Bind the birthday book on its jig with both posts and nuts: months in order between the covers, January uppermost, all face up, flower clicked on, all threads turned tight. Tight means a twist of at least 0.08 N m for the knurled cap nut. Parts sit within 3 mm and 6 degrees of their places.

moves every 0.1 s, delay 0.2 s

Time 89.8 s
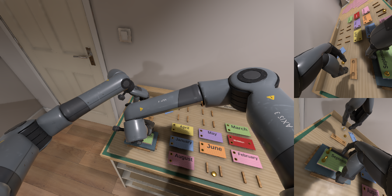C543 R498641337500600500539500592041t517507618i527586620m506544574r487540566e566548312 L494625371500600500403500474007t517471623i525437625m506456575r487460567e413584299

hold
hold
Rt500499501i500501501m500500501
Rt500495503i500505503m500501512
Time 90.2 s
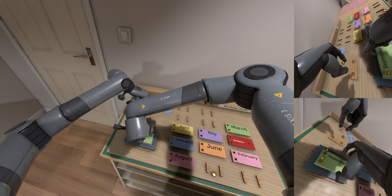C543 R499637336500600500539500592041t517507618i527586620m506543575r487540566e567546312 L494625371500600500403500474007t517471623i525437625m506456575r487460567e413584299

Rt500489505i501513505m500514534
Rt500485504i502517503m500544547
Rt500486501i501511501m500558537
Rm500545517
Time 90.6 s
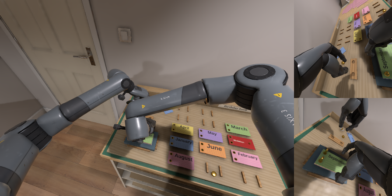C543 R499637336500600500539500592046t517504620i528589622m506543581r487540566e567546312 L494625371500600500403500474007t517471623i525437625m506456575r487460567e413584299

Rt500495499i500503500m500526502
Rm500512499
hold
hold
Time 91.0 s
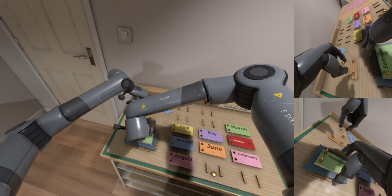C543 R499637336500600500539500592096t517488622i529603624m506600625r487540566e567546312 L494625371500600500403500474007t517471623i525437625m506456575r487460567e413584299

Ri500501500m500501500
hold
hold
R507499496t500511502i499491501m500495500
